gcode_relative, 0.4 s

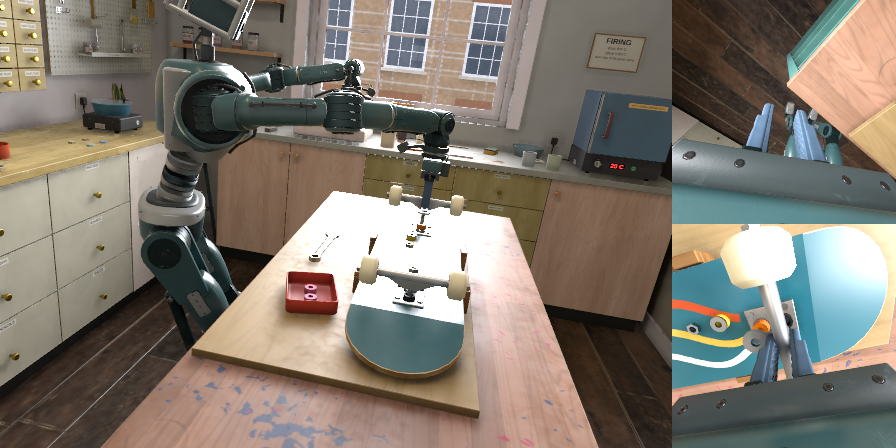R 595 -266 140, -1 0 -100, 43 90 0, 15. L 519 329 233, -1 0 -100, 5 -100 0, 26. Base. Camera 48 -1445 492, 24 91 -32, 97 -22 10

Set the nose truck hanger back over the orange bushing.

T1 G91 G1 X-0.7 Y0.2 Z-8.2 A0.0 B0.0 C0.0 S0.3
